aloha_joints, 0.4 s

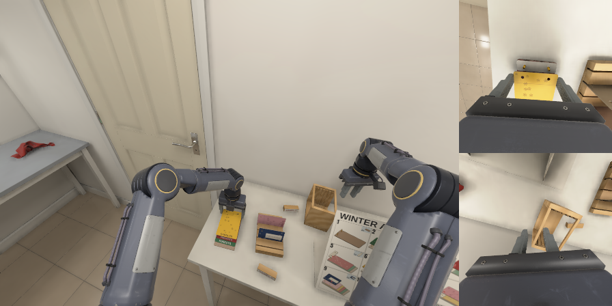R joints 20 38 -10 62 -12 72 -26, 530 -479 202, 0 0 -100, -3 100 0, 32. L joints -12 68 18 71 -43 58 -146, 548 -13 46, 0 0 -100, -25 -97 0, 89. Torso joints 567. Base. Camera 61 -2 774, 79 0 -61, 0 -100 0
[-0.206, 1.193, 0.306, 1.235, -0.752, 1.006, -2.553, 0.81, 0.343, 0.662, -0.170, 1.077, -0.215, 1.255, -0.452, 0.29, 0.567, 0.000, 0.000, 0.000]

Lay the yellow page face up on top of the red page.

[-0.208, 1.242, 0.315, 1.138, -0.743, 1.052, -2.601, 0.64, 0.343, 0.662, -0.170, 1.077, -0.215, 1.255, -0.452, 0.29, 0.567, 0.000, 0.000, 0.000]
